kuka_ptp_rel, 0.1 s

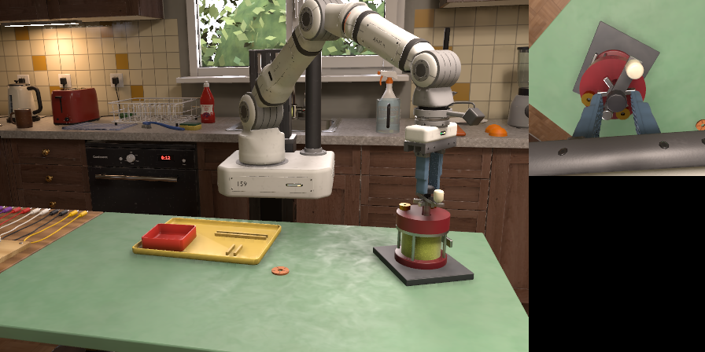R joints -39 47 67 0 67 169, 581 424 177, 0 0 -100, 77 -64 0, 33. Torso joints 535. Base. Camera 1568 271 438, -96 -17 -24, -17 99 -2

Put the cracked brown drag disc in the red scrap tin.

PTP_REL {A1 0.22, A2 -0.57, A3 -0.20, A4 0.01, A5 0.79, A6 -0.21}
GRIP(45.8)
